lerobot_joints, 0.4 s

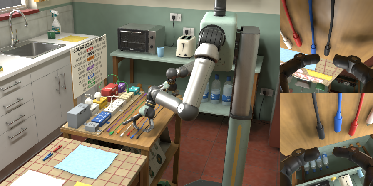R joints -2 45 -45 117 16 -101 44, 359 -335 35, 13 -51 -85, 97 -10 21, 20, tips 0 -20 129, 23 103 129, 0 18 131, -23 100 132. L joints 9 33 -50 110 -7 -103 53, 416 236 33, 23 48 -85, -97 11 -20, 20, tips 0 20 129, 23 -103 129, 0 -17 131, -23 -98 133. Torso joints 852. Base. Camera -29 1867 947, 25 -89 -37, -96 -27 1
{"right_j1.pos": -2.2, "right_j2.pos": 45.2, "right_j3.pos": -45.4, "right_j4.pos": 117.1, "right_j5.pos": 16.1, "right_j6.pos": -100.9, "right_j7.pos": 43.7, "right_grip.pos": 16, "right_thumb_x.pos": 0.0, "right_thumb_y.pos": -19.7, "right_thumb_z.pos": 129.3, "right_index_x.pos": 23.0, "right_index_y.pos": 102.8, "right_index_z.pos": 128.7, "right_middle_x.pos": 0.0, "right_middle_y.pos": 17.7, "right_middle_z.pos": 130.7, "right_ring_x.pos": -23.0, "right_ring_y.pos": 99.7, "right_ring_z.pos": 131.8, "left_j1.pos": 8.8, "left_j2.pos": 32.7, "left_j3.pos": -49.8, "left_j4.pos": 109.6, "left_j5.pos": -7.4, "left_j6.pos": -103.2, "left_j7.pos": 53.1, "left_grip.pos": 16, "left_thumb_x.pos": 0.0, "left_thumb_y.pos": 19.8, "left_thumb_z.pos": 128.9, "left_index_x.pos": 23.0, "left_index_y.pos": -102.6, "left_index_z.pos": 128.9, "left_middle_x.pos": 0.0, "left_middle_y.pos": -17.5, "left_middle_z.pos": 130.8, "left_ring_x.pos": -23.0, "left_ring_y.pos": -98.3, "left_ring_z.pos": 132.9, "t1.pos": 851.7, "forward.pos": 0.0, "left.pos": 0.0, "turn_left.pos": 0.0}

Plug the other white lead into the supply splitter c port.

{"right_j1.pos": 0.2, "right_j2.pos": 42.9, "right_j3.pos": -49.4, "right_j4.pos": 112.1, "right_j5.pos": 14.8, "right_j6.pos": -98.4, "right_j7.pos": 47.1, "right_grip.pos": 15, "right_thumb_x.pos": 0.0, "right_thumb_y.pos": -19.5, "right_thumb_z.pos": 129.5, "right_index_x.pos": 23.0, "right_index_y.pos": 103.0, "right_index_z.pos": 128.4, "right_middle_x.pos": 0.0, "right_middle_y.pos": 18.0, "right_middle_z.pos": 130.8, "right_ring_x.pos": -23.0, "right_ring_y.pos": 103.7, "right_ring_z.pos": 127.8, "left_j1.pos": 8.4, "left_j2.pos": 34.1, "left_j3.pos": -49.3, "left_j4.pos": 105.6, "left_j5.pos": -7.1, "left_j6.pos": -98.0, "left_j7.pos": 52.7, "left_grip.pos": 16, "left_thumb_x.pos": 0.0, "left_thumb_y.pos": 20.2, "left_thumb_z.pos": 129.2, "left_index_x.pos": 23.0, "left_index_y.pos": -103.1, "left_index_z.pos": 129.6, "left_middle_x.pos": 0.0, "left_middle_y.pos": -18.4, "left_middle_z.pos": 131.2, "left_ring_x.pos": -23.0, "left_ring_y.pos": -102.2, "left_ring_z.pos": 129.2, "t1.pos": 851.7, "forward.pos": 0.0, "left.pos": 0.1, "turn_left.pos": 0.0}
